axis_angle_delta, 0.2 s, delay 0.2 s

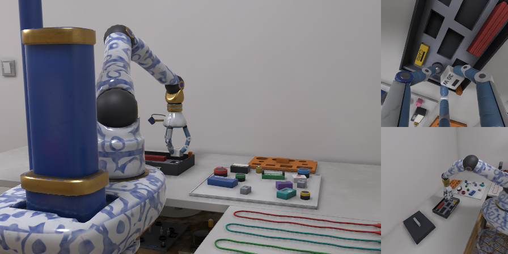R 579 43 77, -2 0 -100, 100 -8 -2, 41, tips 0 -27 146, 25 14 147, -25 14 147. Base. Camera -862 -522 401, 93 32 -15, 33 -94 -1

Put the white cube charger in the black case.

position: 1.9 1.4 -2.5; rotation: 0.03 -0.17 0.99 2.5; gripper: 2.6; thumb: 0.0 0.0 0.0; index: -0.7 -0.1 -0.2; middle: 0.7 -0.1 -0.2
base: 0.0 0.0 0.0
